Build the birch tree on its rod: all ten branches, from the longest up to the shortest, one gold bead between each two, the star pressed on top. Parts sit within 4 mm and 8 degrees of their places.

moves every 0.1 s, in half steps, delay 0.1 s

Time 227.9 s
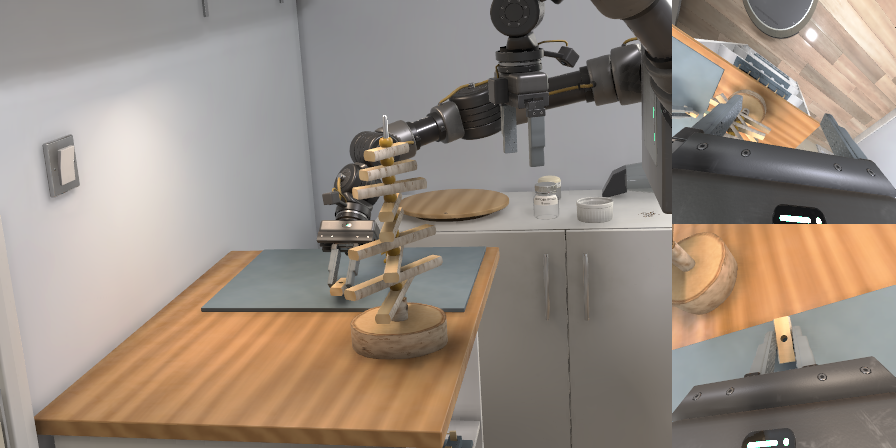C514 R493644704478571433405500532024e569577766 L566577629500600501515500401110e579499566

R515406475498510500500
R517402470500512500500
R518398464500514500500
R520400462500516500500
R523400460500516500500
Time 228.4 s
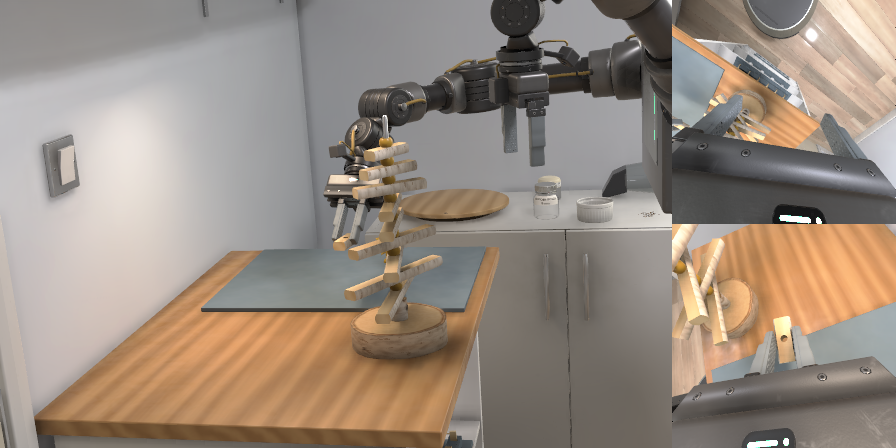C514 R498617696469571436410500543024e571565776 L567577629500600501515500401110e579499566

R522398462500516500500
R520402462500516500500
R520402462500518500500
R521400460500518500500
R520400462500518500500
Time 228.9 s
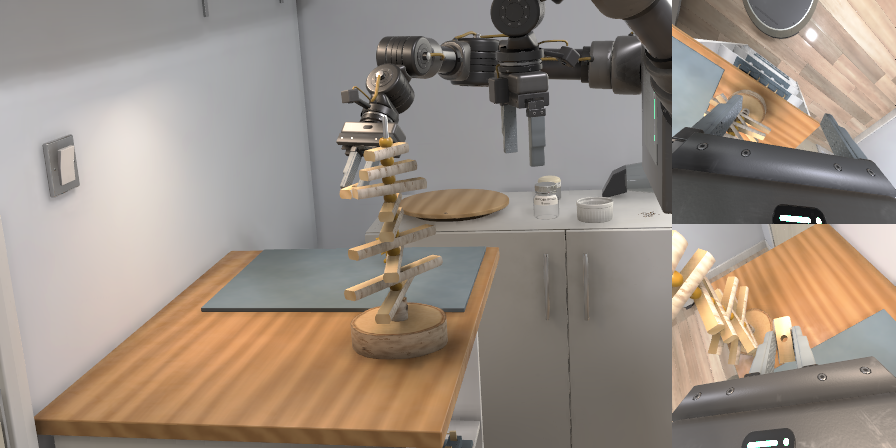C514 R503594688461570441417500555024e570554775 L566577629500600500515500401110e579499566

R521400460500516500500
R523402460500516498500
R523402458500516500500
R525406454500516500500
R530410447500516500500
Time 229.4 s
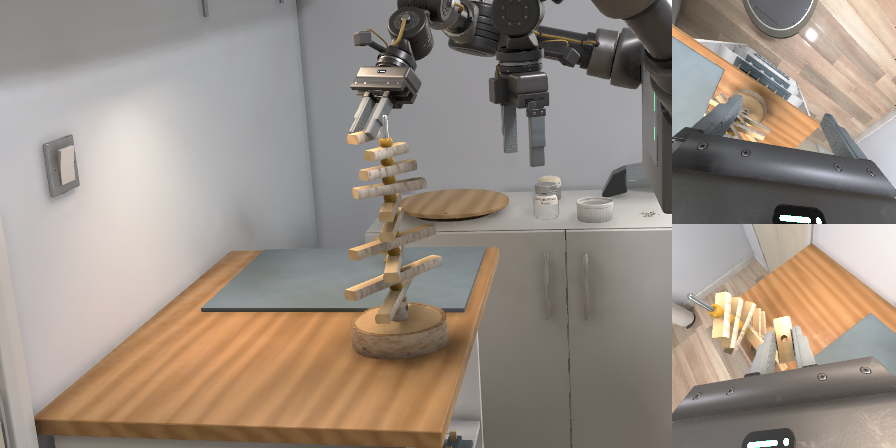C514 R508569678452570447426500567024e570537766 L566577629500600500515500401110e578499566

R533420441500514500500
R533440441500510500500
R530466447500506500500
R523486460
R515496475
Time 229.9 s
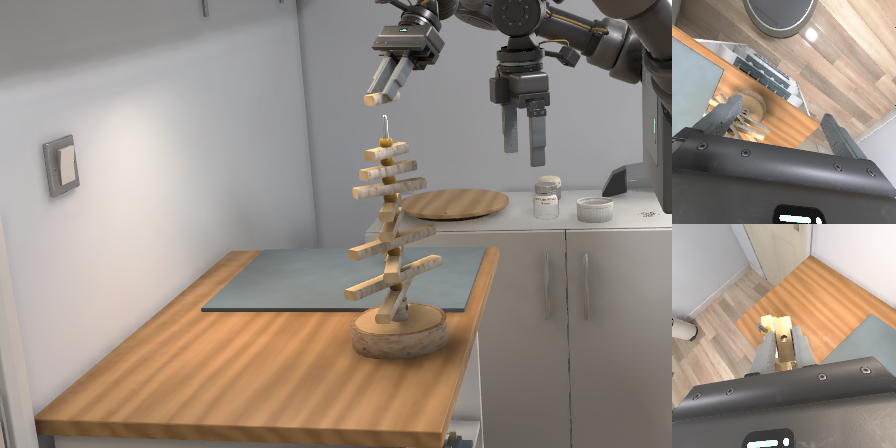C514 R516554664448571452432500574024e573522752 L567577629500600501515501401110e579499566

R505500491
hold
hold
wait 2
R498500484
R496500467
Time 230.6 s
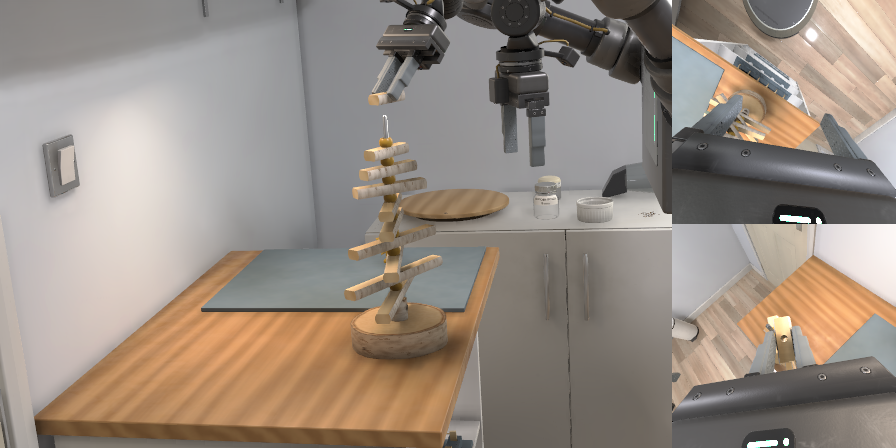C514 R517554661448571452432500574024e573521749 L567577629500600501515501401110e579499566

R493500455
R491502453
R494508463
R496514477
R499520492
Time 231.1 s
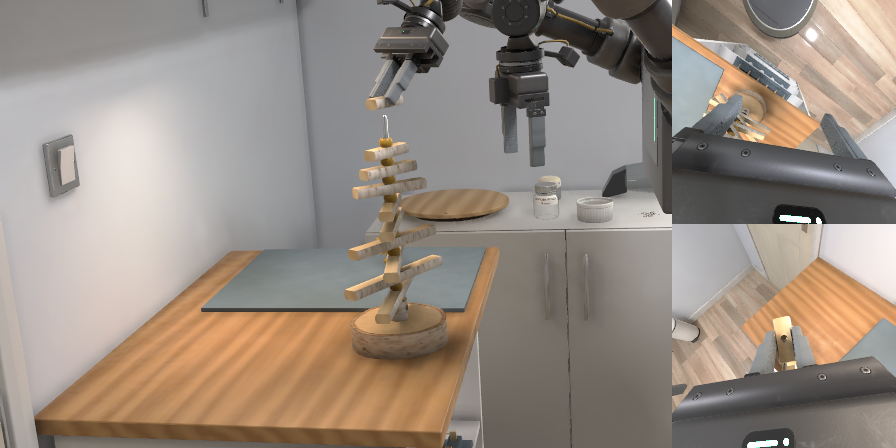C514 R516555652448571452432500574024e573521740 L567577628500600501515501401110e579499566

R500524500
R500528502
R500530500
R500534500
R500534500
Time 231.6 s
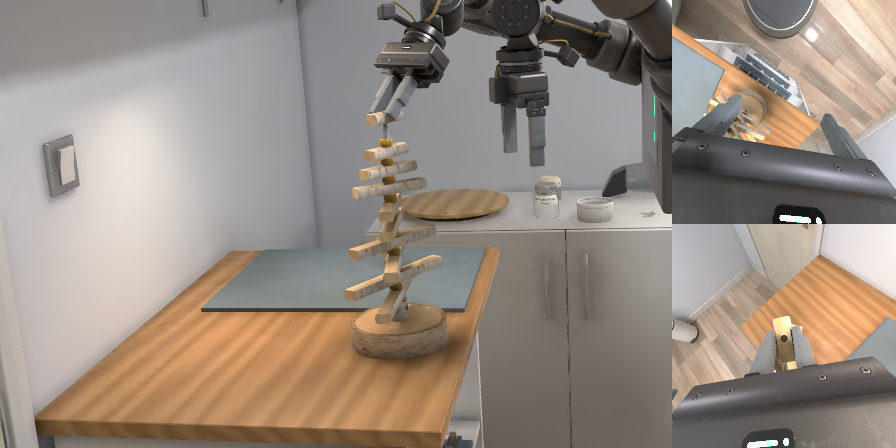C514 R516562650448571452432500574024e571526740 L566577629500600501515500401110e579499566

R500524500
R502514500
hold
hold
hold
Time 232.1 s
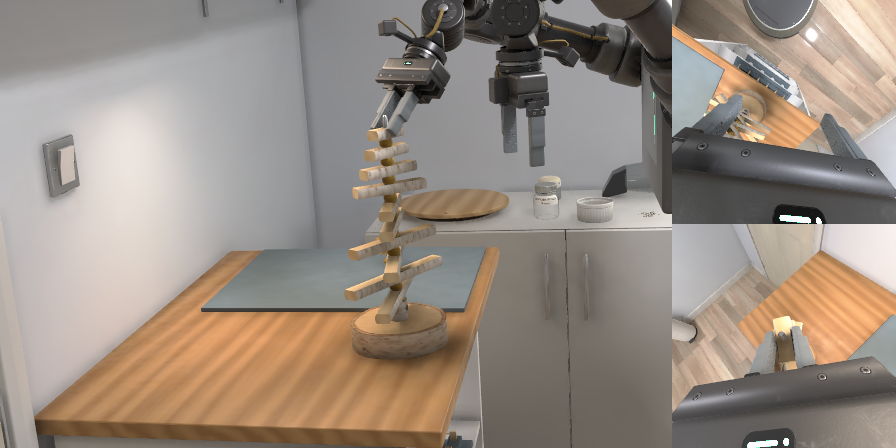C514 R516566650448571452432500574024e570528741 L567577629500600501515501401110e579499566

hold
R500500500500500500515
hold
hold
hold
hold
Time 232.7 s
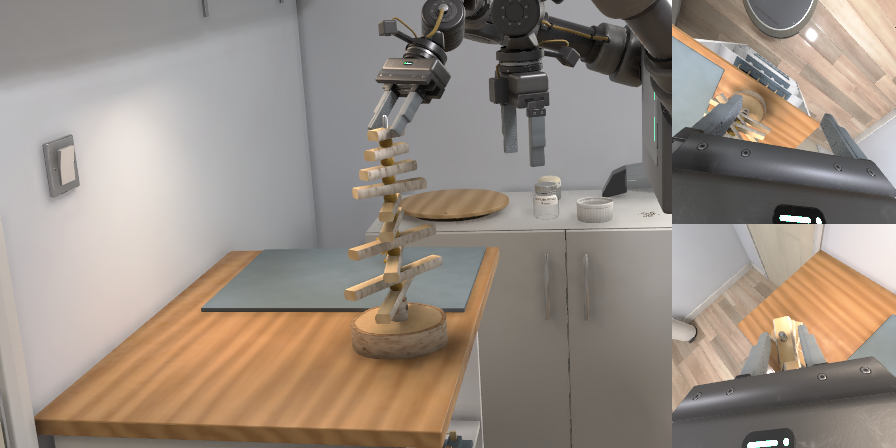C514 R516566650448571452432500574039e570528740 L566577629500600501515500401110e579499566

hold
R505492507
R515482514
R529470527
R544466541
R556470557500502500500e519464562
R565482572500504500500e528456578
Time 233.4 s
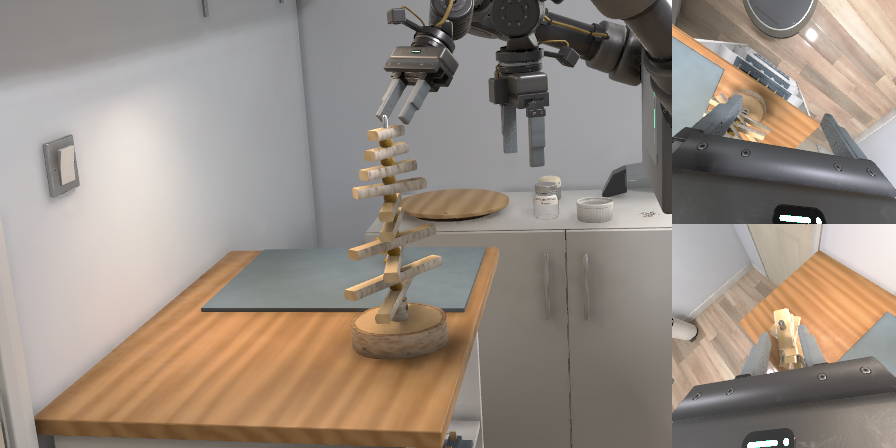C514 R522561657448570452432500574039e572523749 L566577629500600501515501401110e579499566

R559502585500512500500e531460582
R540526595500522498500e532468576
R519546601500530498500e529476564
R505554601500536498500e527478551
R499556597500538498500e522480537
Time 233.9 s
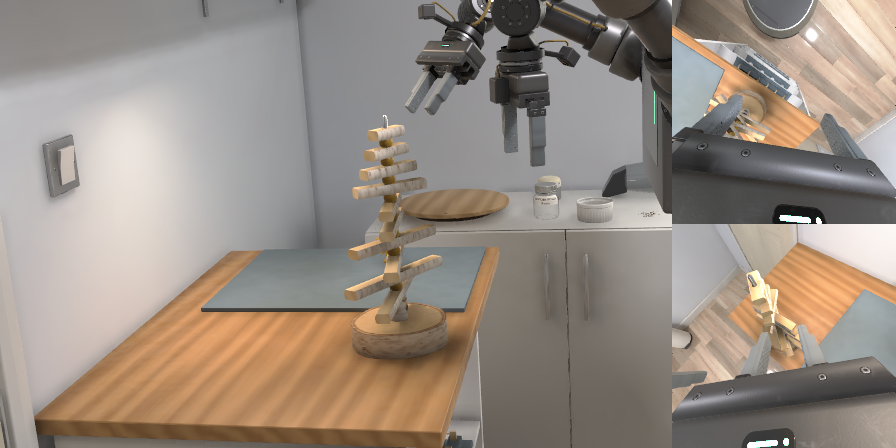C514 R532565680440570461446500584039e579516768 L567577629500600501515501401110e579499566

R496556594502538498500e517486526
R494554590502538500500e517482514
R494552588500538500500e515482508
R495550582500538500500e514476498
R495552582500538498500e509480489
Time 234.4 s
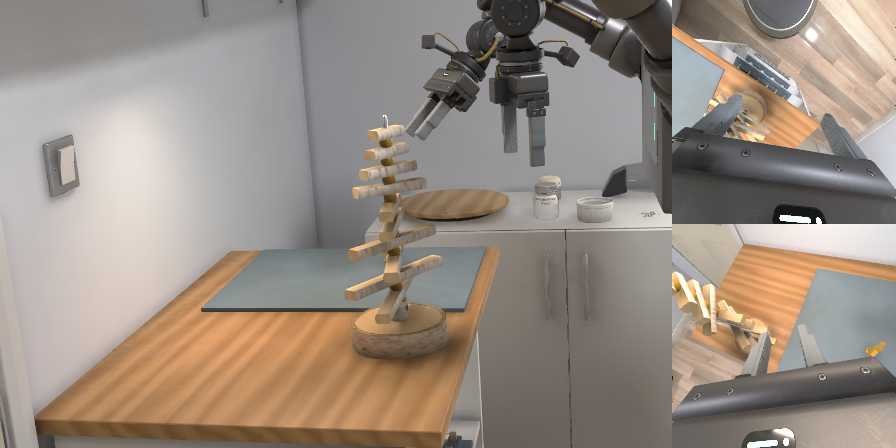C514 R531578701431570481474500596039e583512772 L567577629500600501515500401110e579499566

R495554580502538498500e506480481
R496554576502538500500e496492479
R496558576502538500500e493496473
R496560576500538500500e489500471
R496564576500538500500e481514474
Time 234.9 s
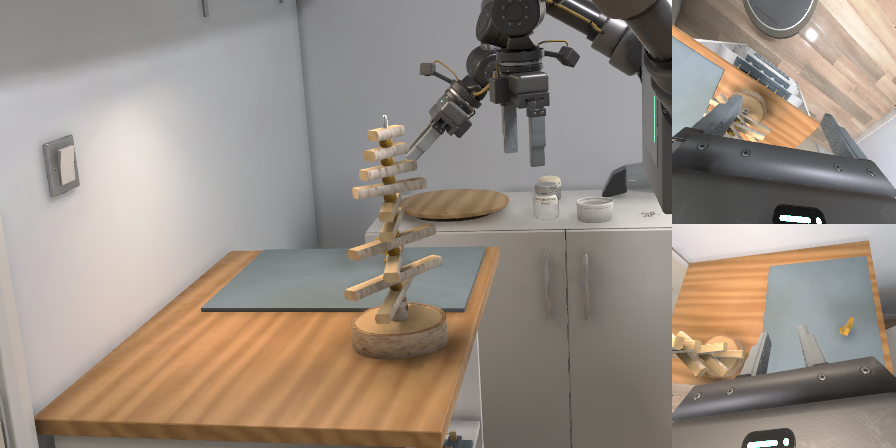C514 R529592721429570505507500600039e583509768 L567577629500600501515500401110e579499566

R496566576500538500500e474530481
R496572574500538498500e470544485
R496576574500538498500e470542477
R498582574500538500500e471544473
R498584572502536500500e470554481
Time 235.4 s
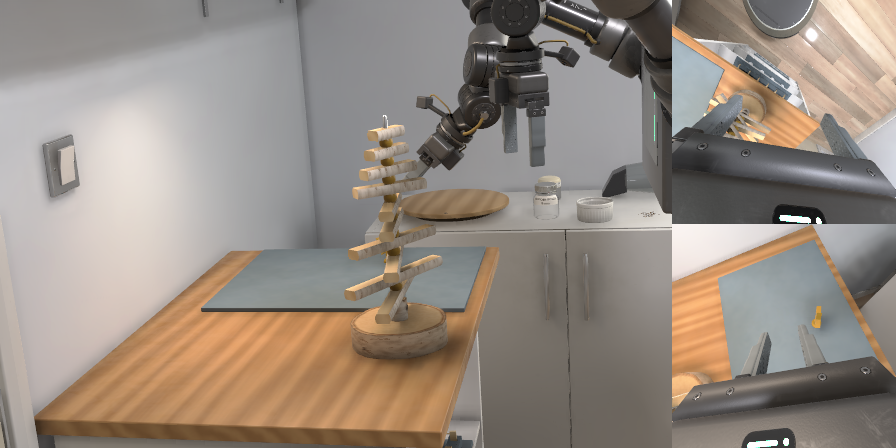C514 R528610740435571527540501592039e577517763 L566577629500600500515500401110e578499566

R499580564502530500500e472560497
R498566554500522500500
R500550540500514500500
R499532526e492536517
R500516514e498524522
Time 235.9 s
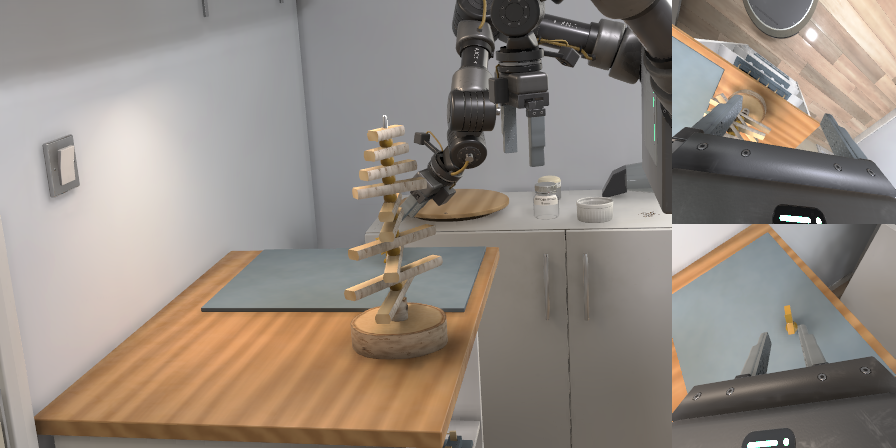C514 R527628755443571542560500580039e571530762 L566577629500600501515500401110e579499566

Re499512510
hold
hold
hold
R500500500
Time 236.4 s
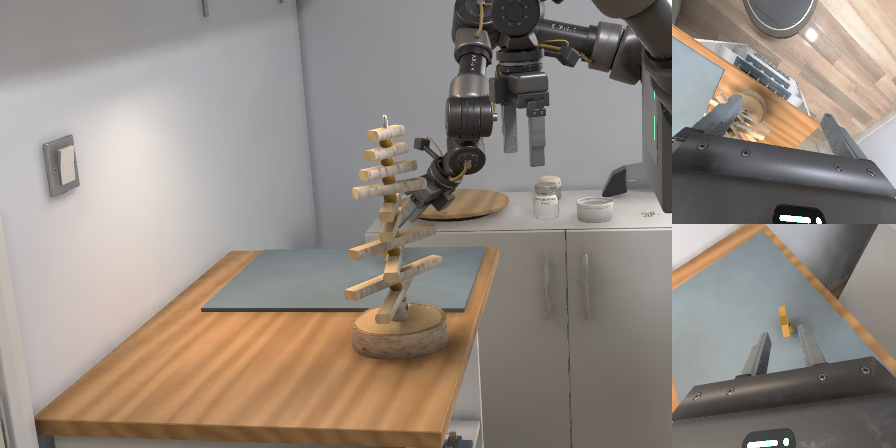C514 R527630757444571543560500580039e571533764 L567577629500600501515500401110e578499566

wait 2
R489510507
R478520516
R469536527
R464546530e500554540
R469548525e498562536
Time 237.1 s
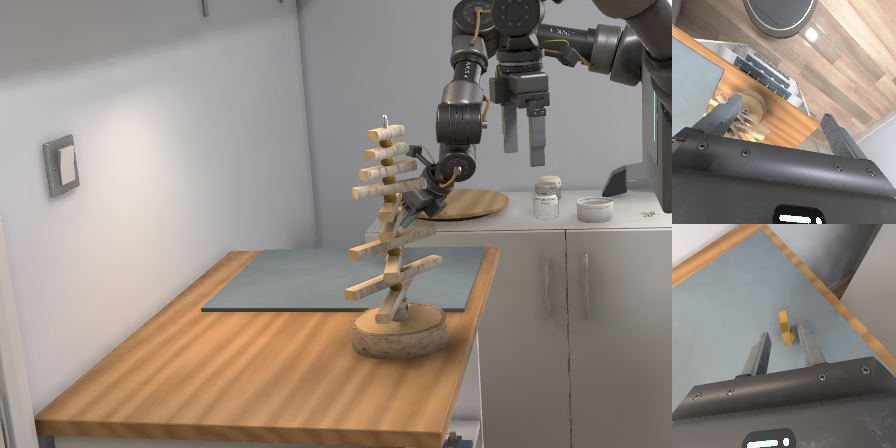C514 R522635761444571543560500580039e571537767 L567577629500600501515501401110e578499566

R480540518e502554534
R489526509e502540522
R496514504e502526516
R498506500e501514508
hold
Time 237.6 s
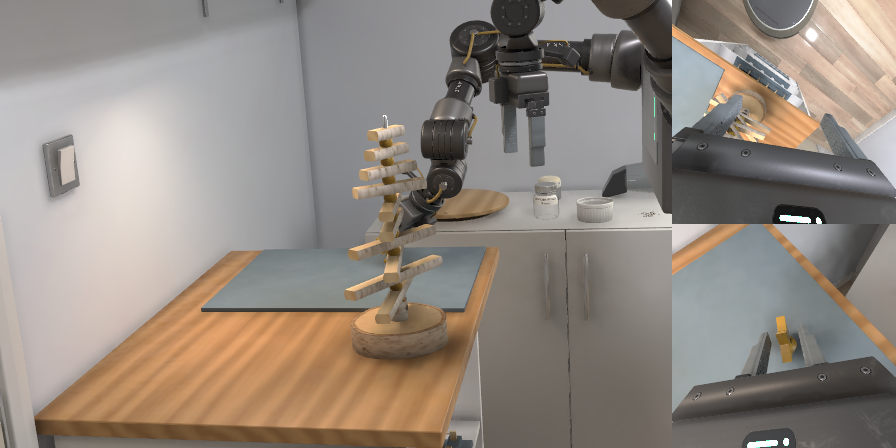C514 R518643764444571543560500580039e571550775 L567577629500600501515501401110e578499566

hold
R502500500500500500461
hold
R500498500
hold
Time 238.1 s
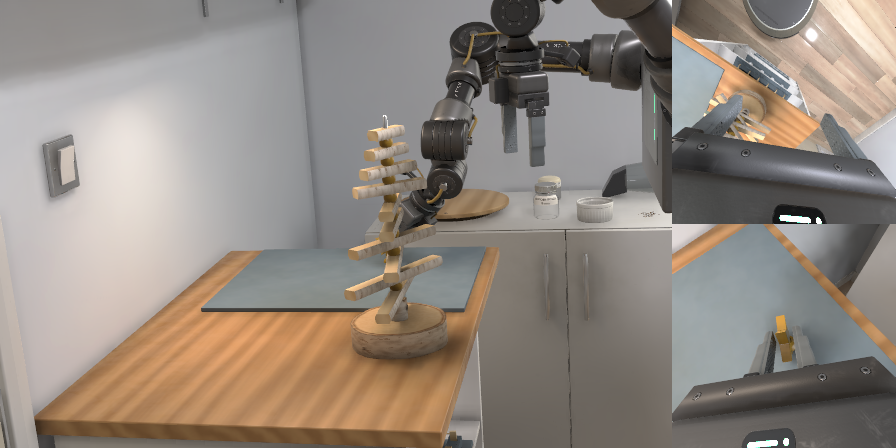C514 R518643764444571543560500580012e571550775 L567577629500600501515500401110e578499566

hold
hold
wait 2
R502478500
R500454496
R500432480500492500500
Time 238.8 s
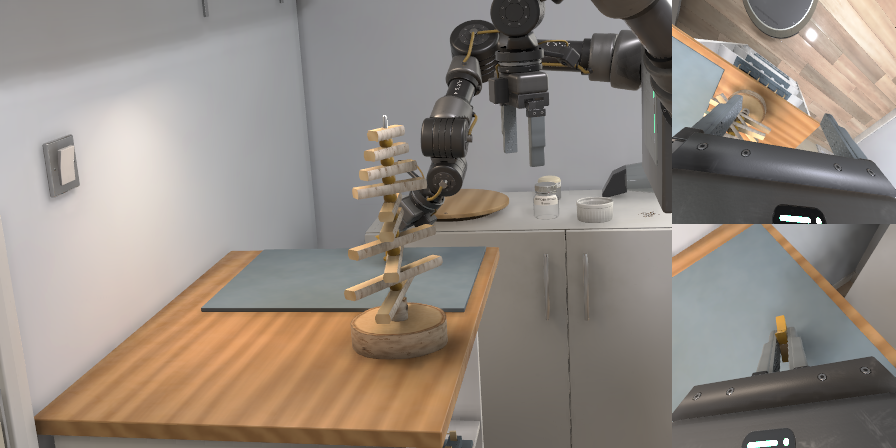C514 R518639764444571543560500580012e571547775 L566577629500600500515500401110e578499566

R500422460500484500500
R500414442500478500500
R500414428500472500500e514430485
R501414420500468500500
R501416418500466500500
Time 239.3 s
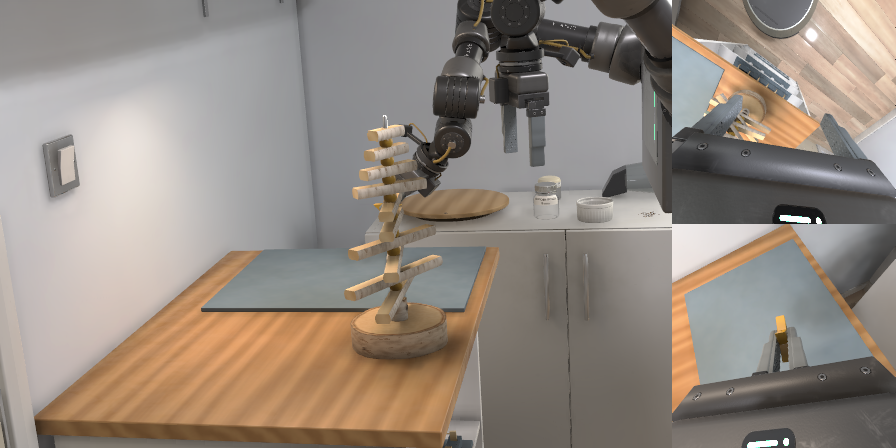C514 R518620751437571532545500589012e574534774 L566577629500600500515500401110e578499566

R501418420500464500500
R501418420500462500500
R501420422500460500500
R501422420498460500500e529452507
R501422422498462500500e527456507
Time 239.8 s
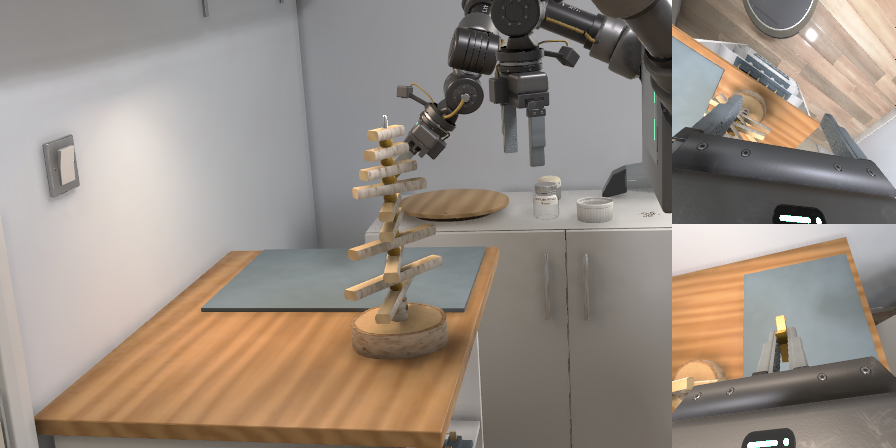C514 R519599730430571510514500599012e579519773 L567577629500600501515500401110e578499566

R501422422500462500500e525464507
R500422424500462500500e523470509
R500422424500460500500e521472506
R502422424498460500500e518474502
R503422422498462500500
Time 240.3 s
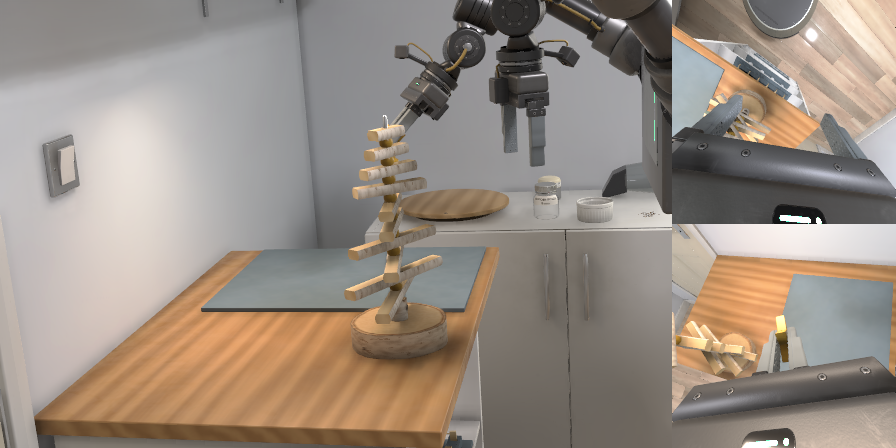C514 R519579710431571486480499598012e586510774 L566577629500600501515500401110e579499566

R503422420500462500500
R503418416500462500500
R503420414500462500500
R502422412498464500500
R502430408498468500500
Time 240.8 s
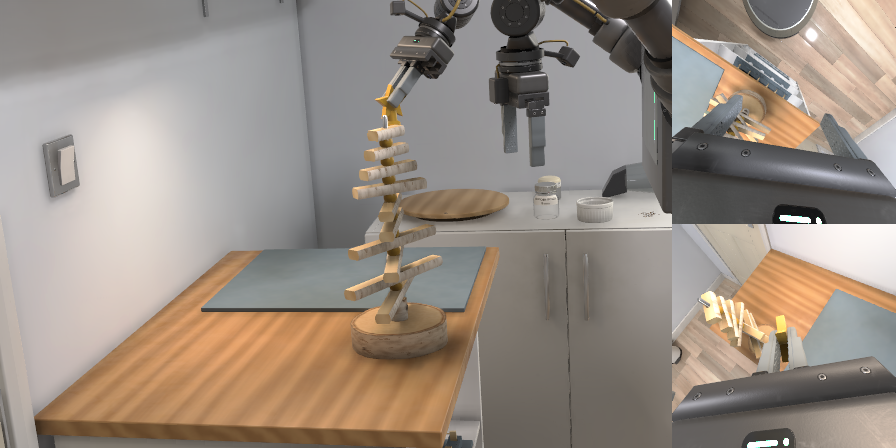C514 R520559689439571464449500586012e588504770 L567577629500600500515500401110e578499566

R502438406498470502500
R503456414500478502500e499482439
R502474428500486500500
R502488448
R502496468
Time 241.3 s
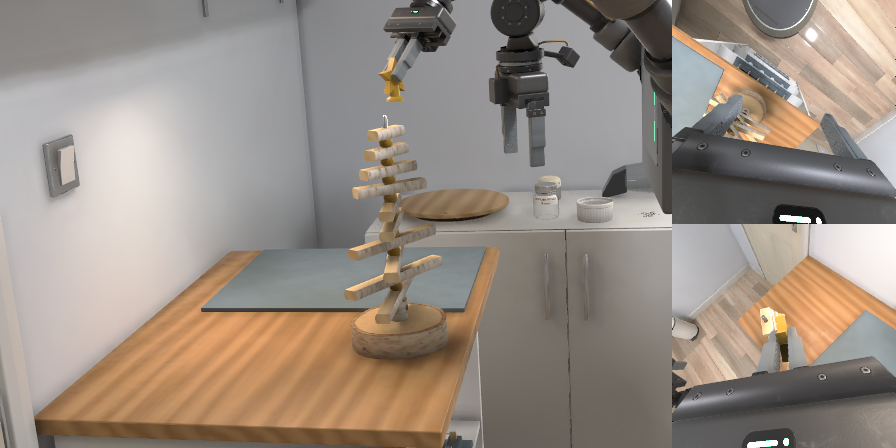C514 R521547667448571452432500574012e588499755 L567577628500600501515500401110e579499566

R501500488
R500500498
hold
hold
hold
R495500487
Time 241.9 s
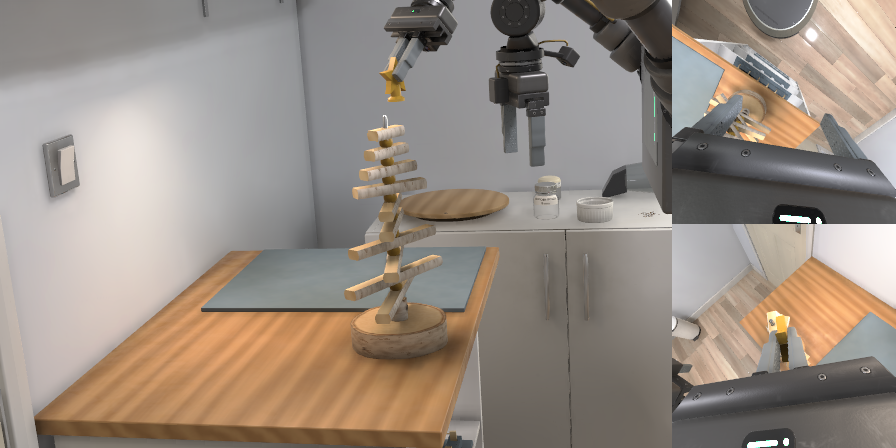C514 R521547665448571452433500574012e587499753 L567577629500600501515500401110e579499566

R489500473
R483500458
R479500451
R481502452
R484504460
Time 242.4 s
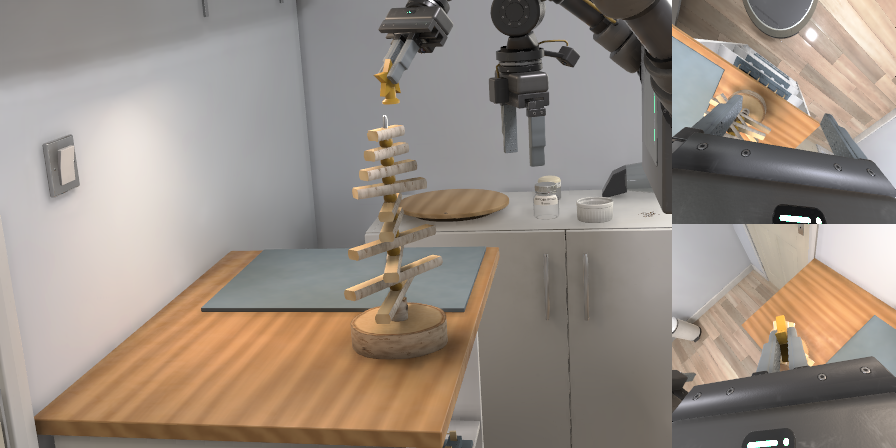C514 R518547656448571452433500574012e585501742 L566577629500600500515500401110e579499566

R489508473
R494512483
R497518494
R500520498
R500518500
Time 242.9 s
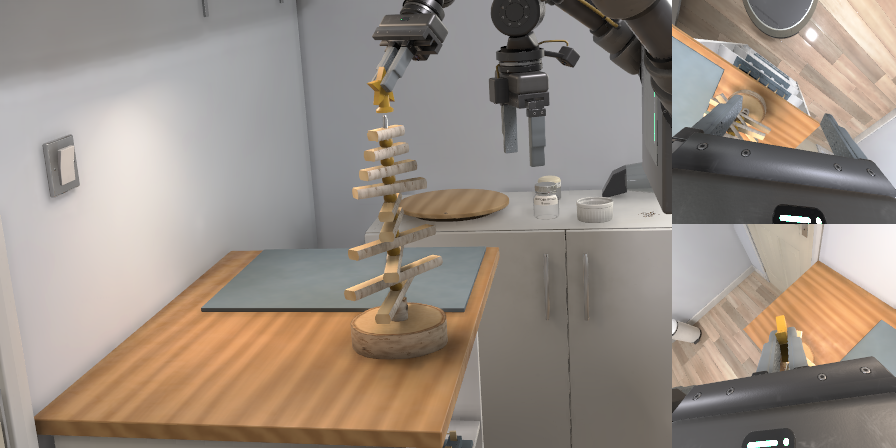C514 R516550651448571452433500574012e584503738 L567577629500600501515500401110e579499566

R500512500
hold
hold
hold
R500506502
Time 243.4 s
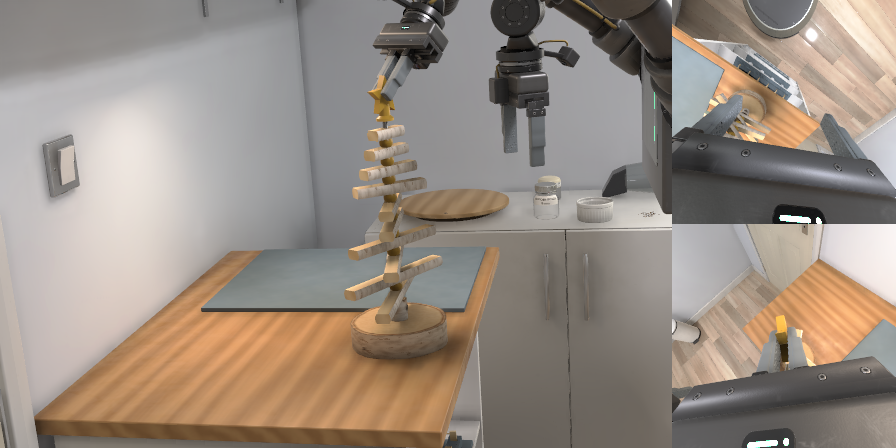C514 R516552651448571452433500574012e583504738 L567577629500600501515500401110e579499566

R500514500
R500516500
R502514502502500498500
R502518502
R500522500505498494500
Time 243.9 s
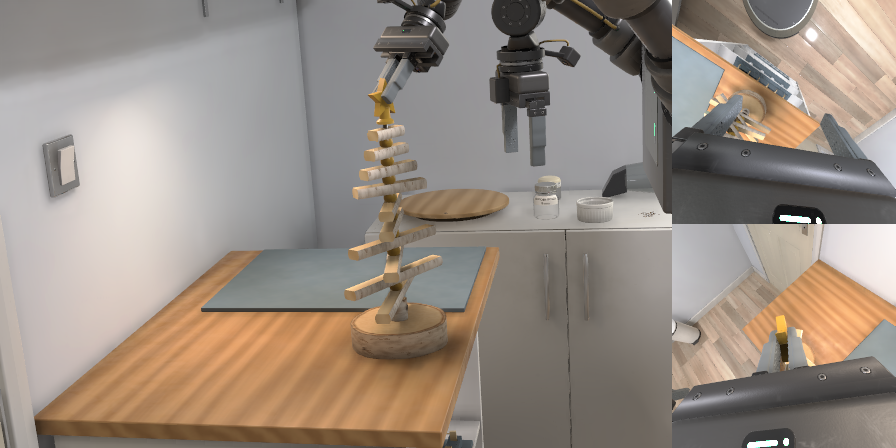C514 R516554651447570452433500574012e582505738 L567577629500600501515501401110e579499566

R500524500
R500524502
hold
R500526502505500494500
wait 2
R500518500502500496500
R500510500502500498500
R500506502500498500500
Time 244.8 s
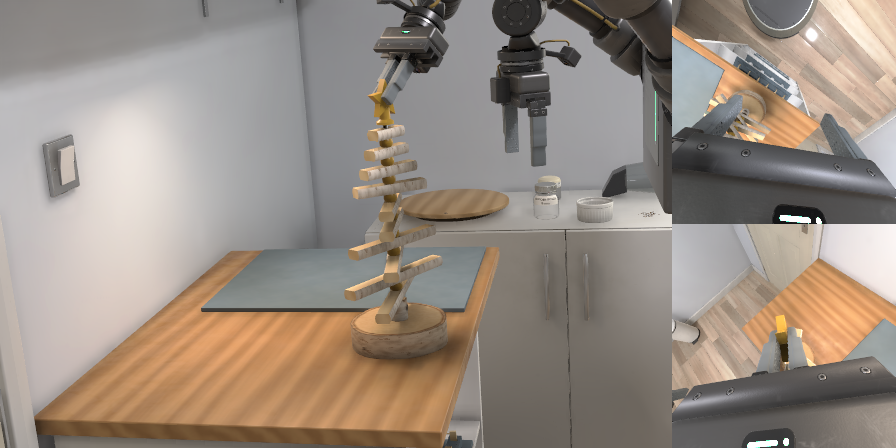C514 R516554650448571452433500574012e582505738 L567577629500600501515501401110e579499566

R502500502
R502498502
R500496502500500500500
hold
hold
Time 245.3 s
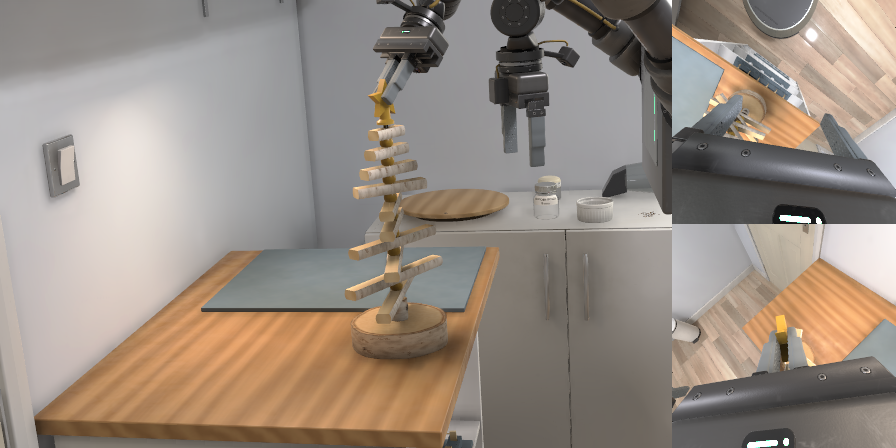C514 R515554650448571452432500574012e582505738 L566577629500600501515501401110e579499566

hold
R502498502
R502500502500500502527
hold
R500500500500500500500
R500500500
hold
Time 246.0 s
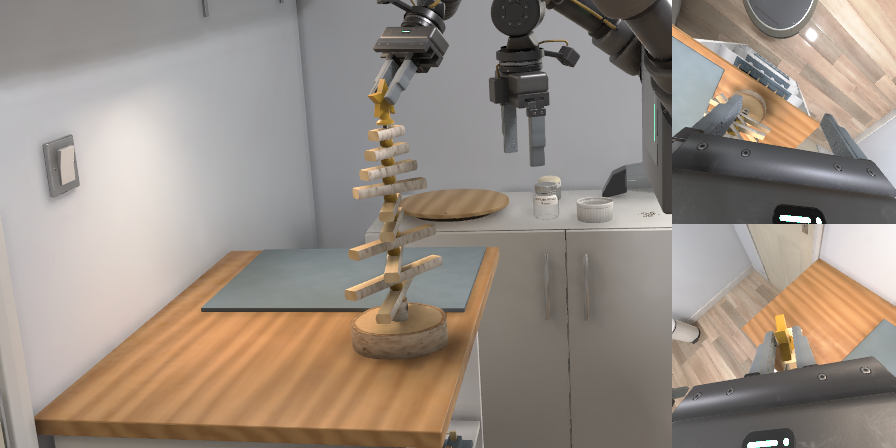C514 R516554651448571452432500574038e582505738 L567577629500600501515500401110e579499566

hold
R502498502
R511488509
R524476521
R538464534
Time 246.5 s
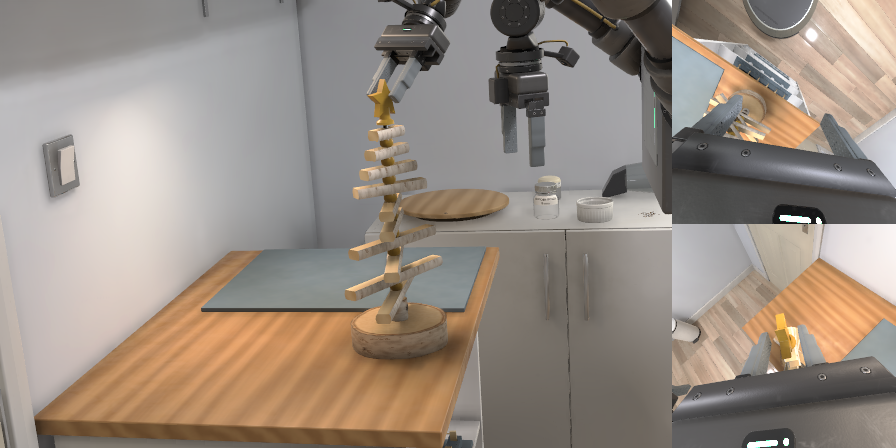C514 R517553652448571452432500574039e583504739 L566577629500600501515501401110e579499566

R551456546
R562452557e541458565
R571454564
R570458562
R561464553
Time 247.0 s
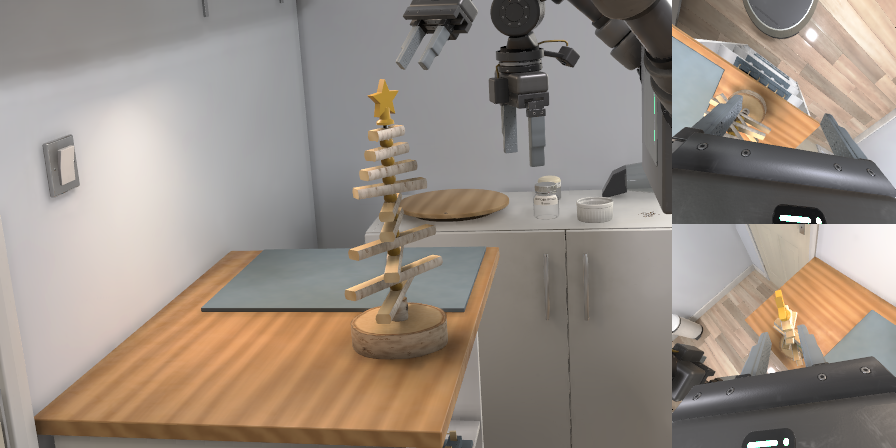C514 R533540667447570452432500574039e593494758 L567577629500600501515501401110e579499566

R544476539
R529484525
R515492512
hold
hold
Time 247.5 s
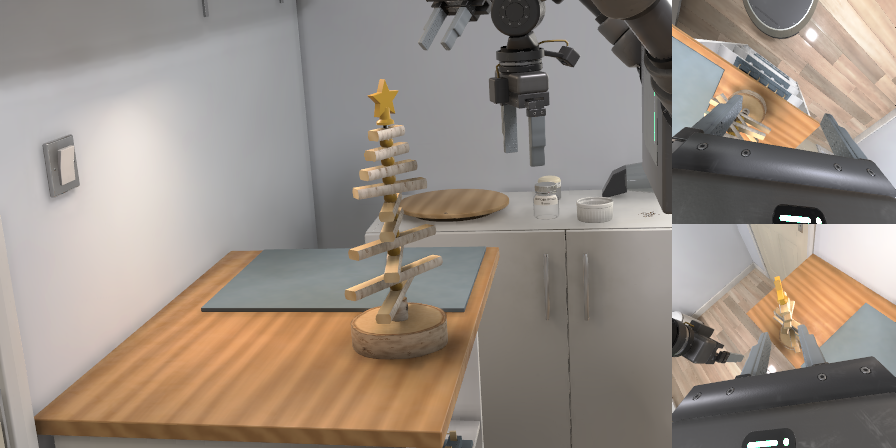C514 R540536673448571452432500574039e598491764 L567577629500600501515501401110e579499566

hold
hold
hold
hold
hold
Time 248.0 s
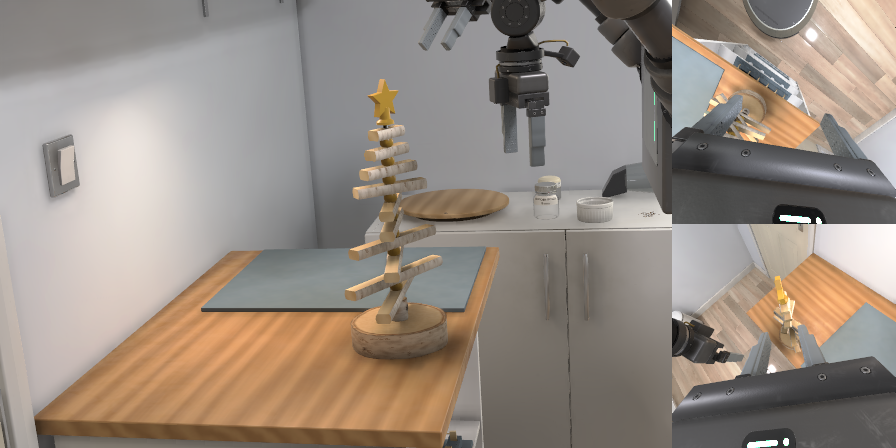C514 R540537673448571452432500574039e598491764 L567577629500600501515500401110e579499566

hold
hold
hold
hold
hold
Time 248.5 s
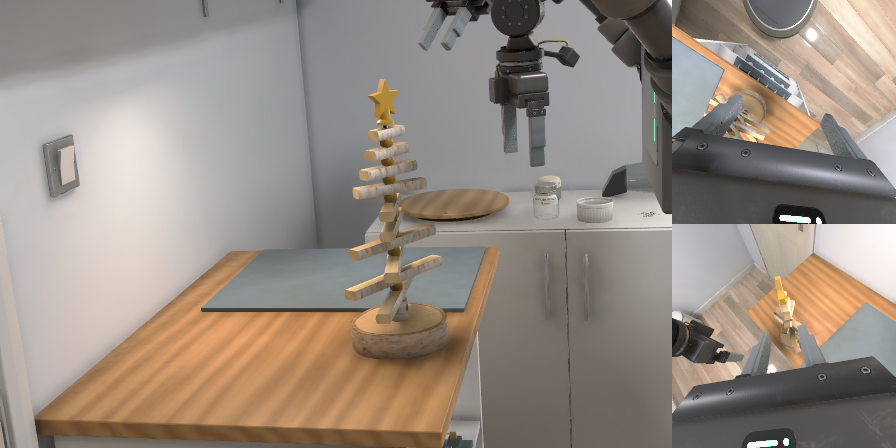C514 R540537673448571452432500574039e598491764 L567577629500600501515500401110e579499566

done
